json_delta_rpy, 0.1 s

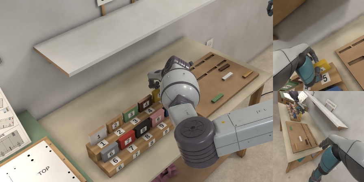R 505 -531 1081, 0 0 -100, 83 55 1, 119, tips 21 -14 152, 30 130 154, 6 130 155. L 787 208 888, 5 -1 -100, -100 5 -5, 3, tips 24 -41 130, 28 -74 134, 9 -55 79. Base. Camera 99 1066 1824, 53 -55 -64, -75 -65 -7

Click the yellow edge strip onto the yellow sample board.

{"left": {"position": {"x": 0.1, "y": 0.0, "z": 6.2}, "grip": 0.00}}
